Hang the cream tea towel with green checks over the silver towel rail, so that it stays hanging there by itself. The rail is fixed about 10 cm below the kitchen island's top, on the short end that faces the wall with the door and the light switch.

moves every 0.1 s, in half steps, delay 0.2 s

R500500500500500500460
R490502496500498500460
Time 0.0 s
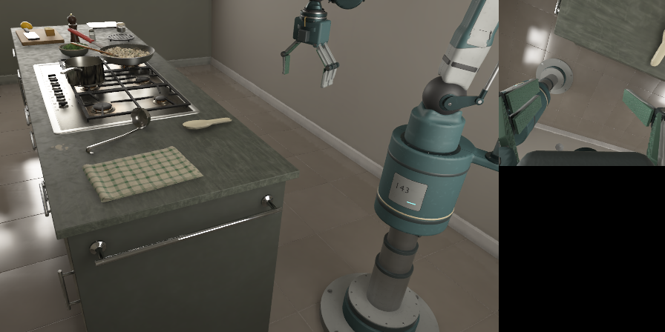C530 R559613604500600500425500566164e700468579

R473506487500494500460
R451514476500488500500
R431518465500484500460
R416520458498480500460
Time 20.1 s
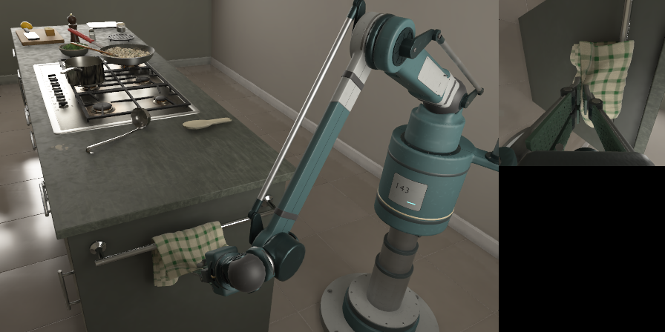C530 R481714468461561569471421553003e581554487

R476540541518500509500
R485526529512500507500
R493510516506500504500
R496504504
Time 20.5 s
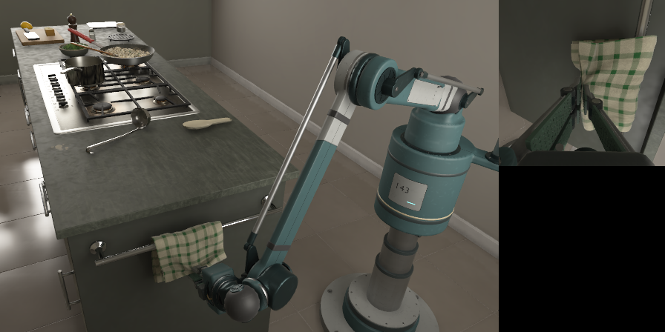C530 R476726477457545578478411539003e575573483

hold
hold
R500498500
hold
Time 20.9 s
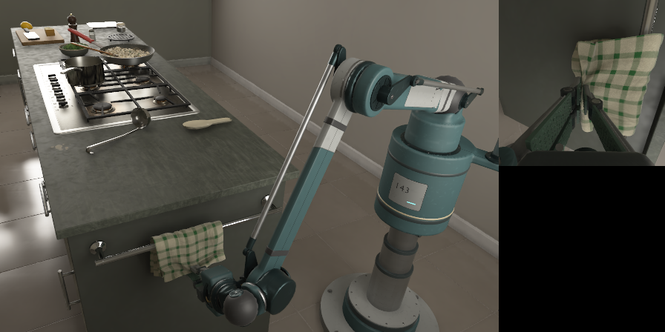C530 R475728479456542580480409537003e574577483

hold
hold
hold
hold
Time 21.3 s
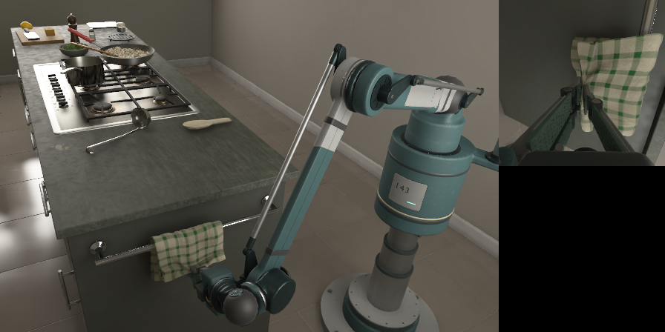C530 R475727479456542580480409537003e574576483

hold
hold
hold
hold
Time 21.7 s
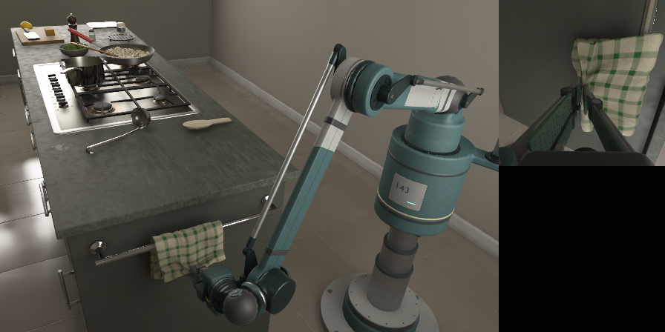C530 R475727479456542580480409537003e574576483

hold
hold
hold
hold
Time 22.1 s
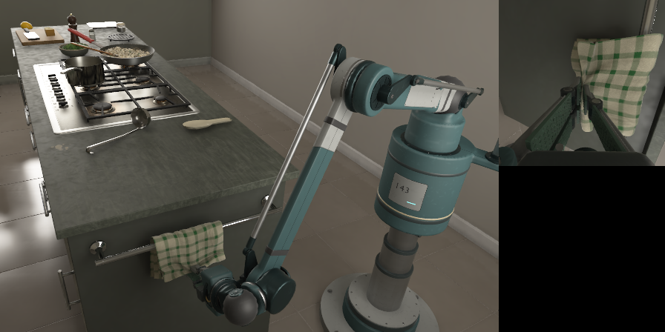C530 R475727479456542580480409537003e574576483

hold
hold
hold
hold
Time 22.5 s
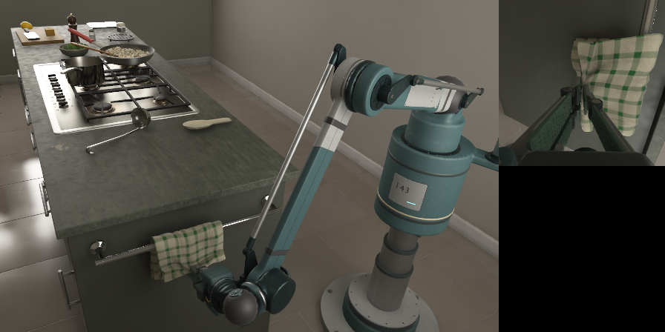C530 R475727479456542580480409537003e574576483

R500500500500500500540
R500500500500500500540
R500500500500500500540
R500500500500500500540
R500500500500500500540
R500500500500500500538
hold
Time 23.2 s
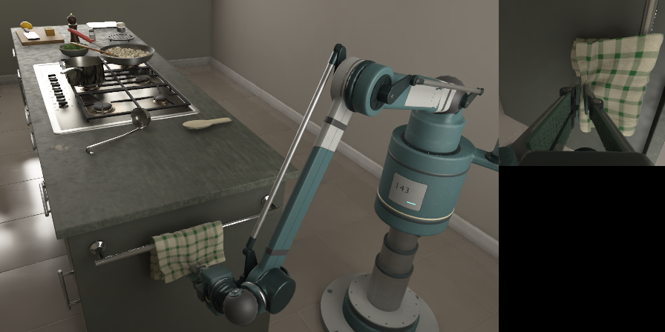C530 R475727479456542580480409537013e574576483

hold
hold
hold
hold
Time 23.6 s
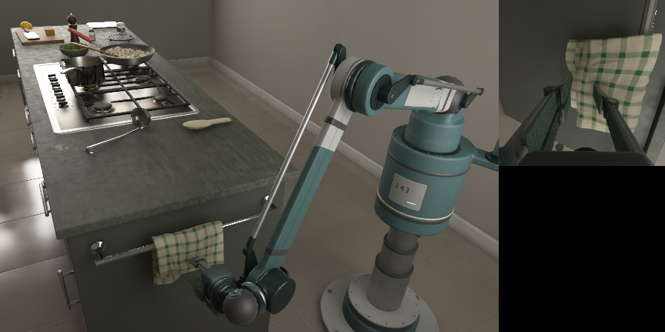C530 R475727479456542579480409537050e574576483

R507494488
R515486473
R526474451
R535466435
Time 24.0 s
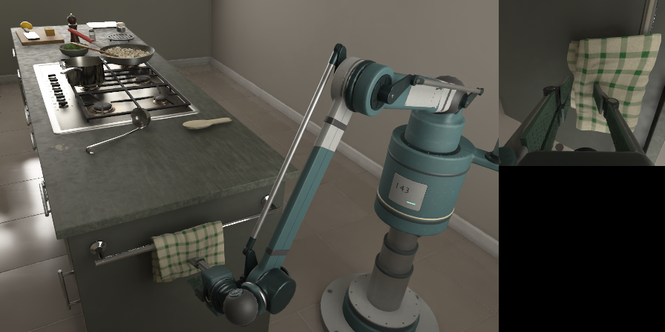C530 R475727478456542579480409537050e574576483

R541460426
R543460422
R541460424
R537464430
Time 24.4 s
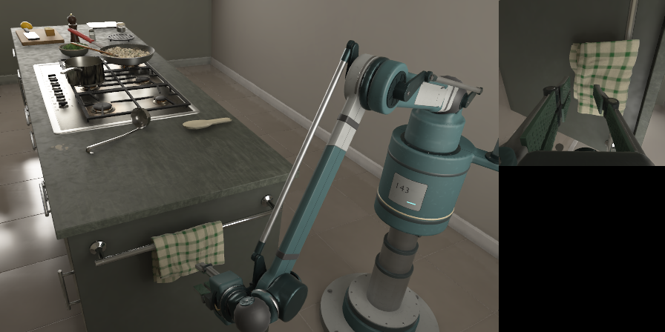C530 R482720465456542579480409537050e581572478

R530472447
R520482465
R509492482
hold
